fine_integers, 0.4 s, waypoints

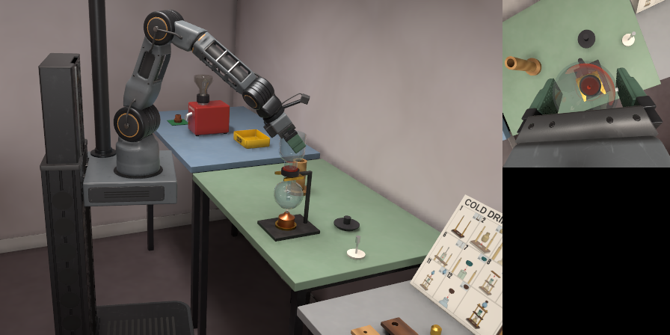R 522 -199 1076, 63 0 -78, 1 -100 0, 90. Base. Camera 77 -1723 1578, 19 92 -35, 98 -19 5
52235,-19916,107593,29582,104,10492,9006,0,0,0

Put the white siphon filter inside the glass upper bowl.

46756,-20258,108523,29597,103,10473,9006,0,0,2
